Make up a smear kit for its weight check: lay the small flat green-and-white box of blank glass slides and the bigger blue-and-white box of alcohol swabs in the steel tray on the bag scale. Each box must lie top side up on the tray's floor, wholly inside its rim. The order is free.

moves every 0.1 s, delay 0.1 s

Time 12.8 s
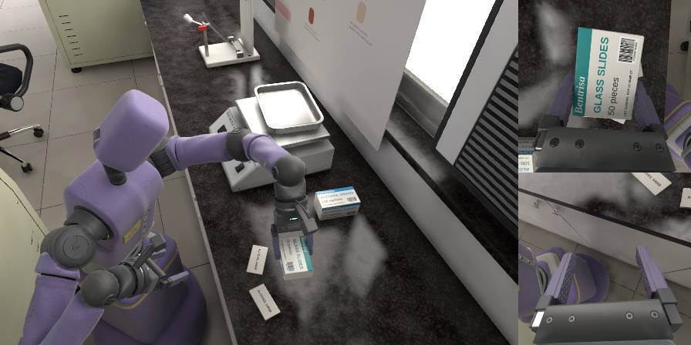C545 R453683357552559562573507432068e392690304 L518672356507587451401500485060e488652424

R499492501e500492501 L499500502499500500497e500497499
R499489501e499489501 L499500502499500500497e499496499
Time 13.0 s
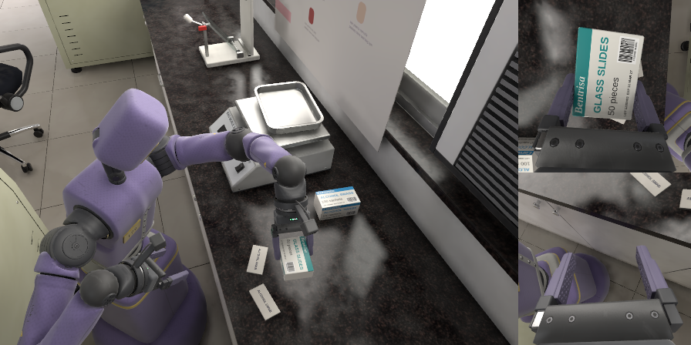C545 R453682357551559562573507432068e392689304 L518672356507587451401500485060e488652424

R499486501e500487501 L499500502500500500497e499495498
R499484501e500485502 L499499502500500500497e499493498
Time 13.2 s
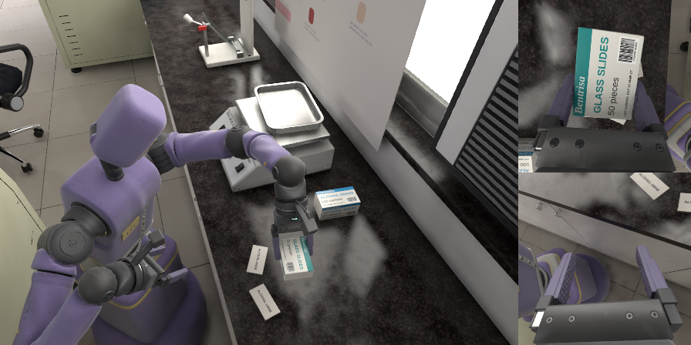C545 R453679357552559562573507432068e392686304 L518673356507587451401500485060e488651425

R498482501e500483502 L499499502500500500497e499492499
R498480501499500499500e500482502 L499500502500500500497e498492499
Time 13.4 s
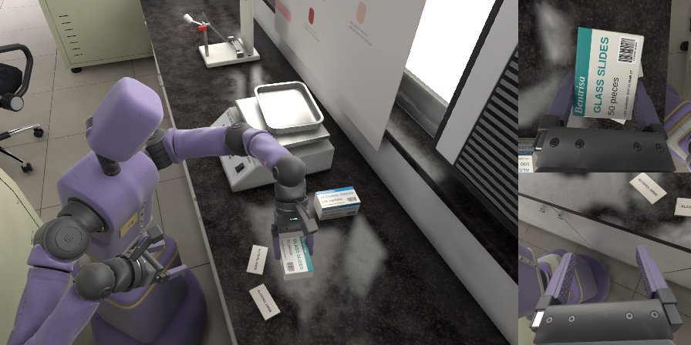C545 R453675357552559562573507432068e391683304 L518672356507587451401500485060e487649425

R499480501e501482502 L498500501500500500497e498492499
R500480501500500500500e502482502 L498499501499500500497e498492499
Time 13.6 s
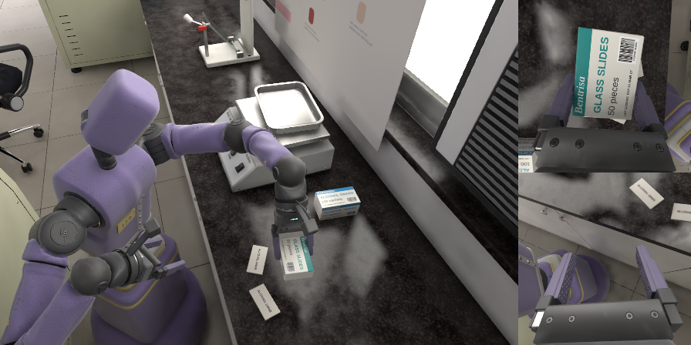C545 R453671358552559562573506432068e391678304 L518673356507587451401500485060e487647426

R500480501e501482502 L499499502499500500497e498492499
R499481501e500482503 L499499502e497491498
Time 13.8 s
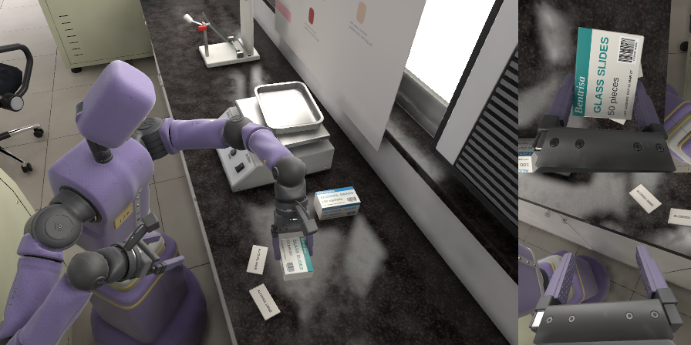C545 R453667358552559562574507433068e391674305 L518673356507587450401500485060e487645427

R499483501e499483503 L498498502e497491497
R499486501e500486502 Le497492497
